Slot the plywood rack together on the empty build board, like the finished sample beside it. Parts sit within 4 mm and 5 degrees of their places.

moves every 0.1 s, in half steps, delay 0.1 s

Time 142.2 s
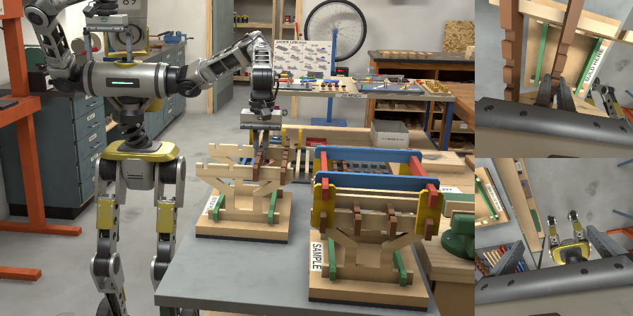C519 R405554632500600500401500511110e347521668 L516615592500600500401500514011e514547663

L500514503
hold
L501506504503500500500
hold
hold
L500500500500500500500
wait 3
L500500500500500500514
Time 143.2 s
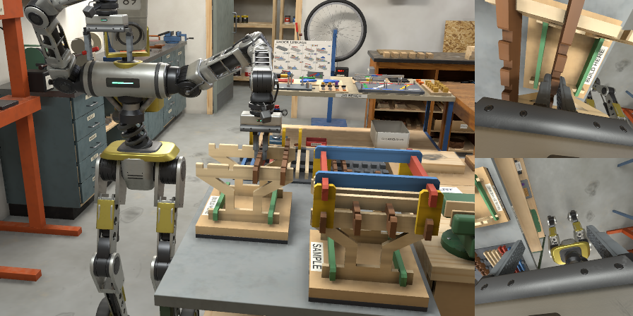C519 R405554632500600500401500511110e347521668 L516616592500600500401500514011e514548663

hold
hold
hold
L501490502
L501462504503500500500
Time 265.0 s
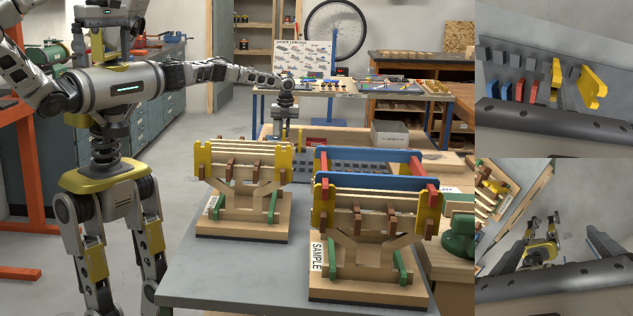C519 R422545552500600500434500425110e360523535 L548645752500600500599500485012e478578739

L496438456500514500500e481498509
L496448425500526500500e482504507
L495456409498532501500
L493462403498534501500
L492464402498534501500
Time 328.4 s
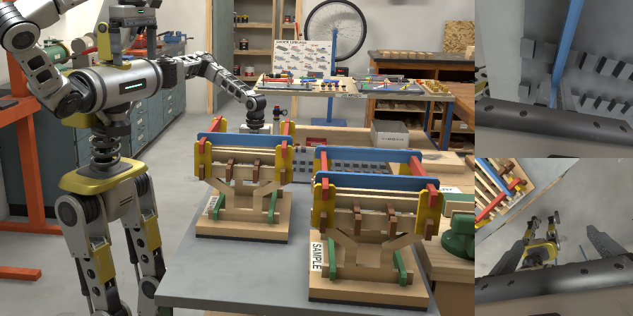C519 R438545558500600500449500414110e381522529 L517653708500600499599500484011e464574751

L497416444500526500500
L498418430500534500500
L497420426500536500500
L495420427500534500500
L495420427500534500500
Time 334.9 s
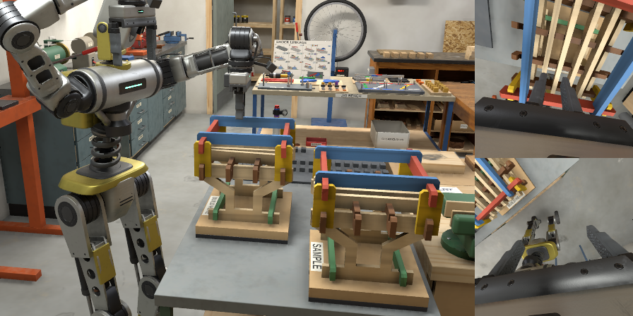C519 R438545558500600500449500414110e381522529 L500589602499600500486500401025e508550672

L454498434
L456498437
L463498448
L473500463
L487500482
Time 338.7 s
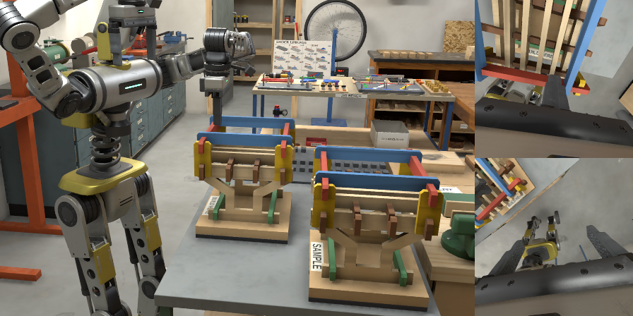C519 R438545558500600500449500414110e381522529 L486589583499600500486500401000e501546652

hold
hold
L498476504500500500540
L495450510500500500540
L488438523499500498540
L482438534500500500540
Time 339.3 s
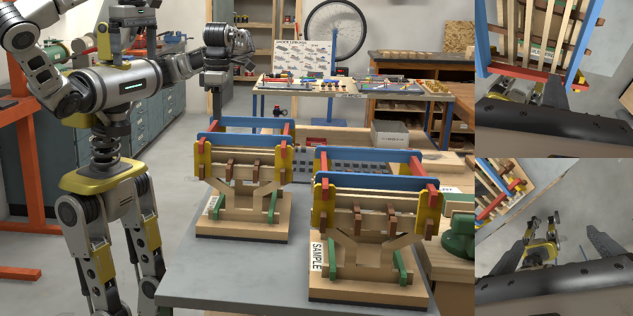C519 R438545558500600500449500414110e381522529 L486584584499600500486500401000e501544653

L478440542500500500540e490452535
L477442544500500500540e484446540
L480450538500500500522e483454536
L485462529e484464527
L493480517e490476516
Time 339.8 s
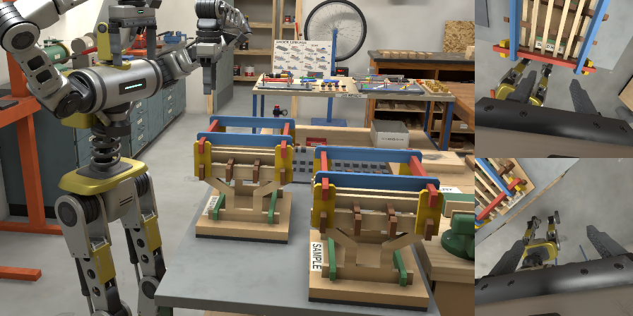C519 R438545558500600500449500414110e381522529 L480567595500600499486499401060e497531663

L497494505
L500500500
hold
hold
hold
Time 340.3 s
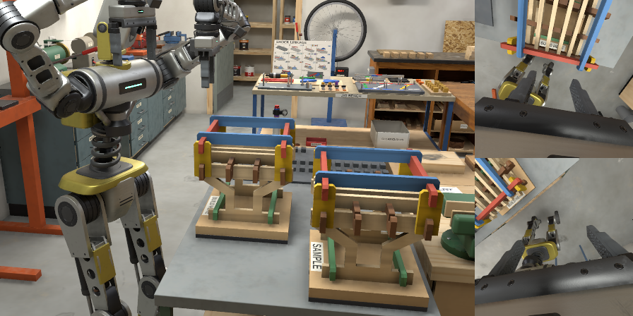C519 R438545558500600500449500414110e381522529 L480565596500600499486499401060e497529664

hold
hold
hold
hold
hold
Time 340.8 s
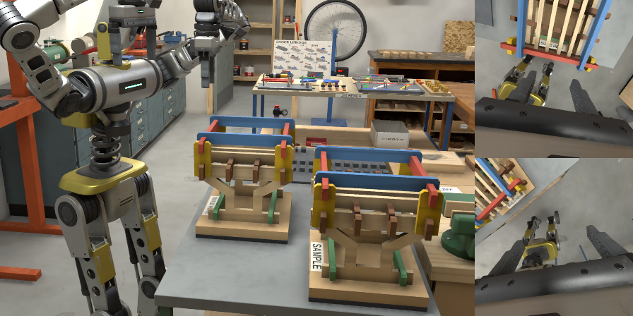C519 R438545558500600500449500414110e381522529 L480565596500600499486499401060e497529664

done
